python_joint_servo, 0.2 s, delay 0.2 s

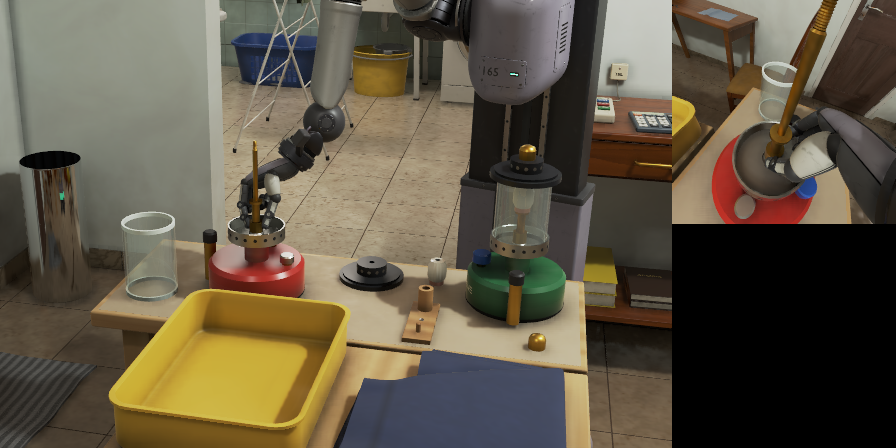R joints 125 7 -5 111 47 32 36, 524 -274 123, 51 17 -84, 13 -98 -12, 7, tips 11 24 104, 14 52 105, 6 36 57, -9 34 51. Torso joints 824. Base. Camera 1799 522 720, -83 -42 -37, -46 89 2
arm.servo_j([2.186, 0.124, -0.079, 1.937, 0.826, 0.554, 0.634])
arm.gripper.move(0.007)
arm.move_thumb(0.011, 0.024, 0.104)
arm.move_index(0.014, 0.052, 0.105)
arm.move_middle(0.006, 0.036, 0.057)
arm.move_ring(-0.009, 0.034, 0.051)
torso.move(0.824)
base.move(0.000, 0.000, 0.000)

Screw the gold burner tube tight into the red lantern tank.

arm.servo_j([2.163, 0.011, -0.082, 1.890, 1.171, 0.544, 0.575])
arm.gripper.move(0.000)
arm.move_thumb(0.016, 0.048, 0.095)
arm.move_index(0.017, 0.029, 0.095)
arm.move_middle(0.006, 0.036, 0.054)
arm.move_ring(-0.009, 0.034, 0.049)
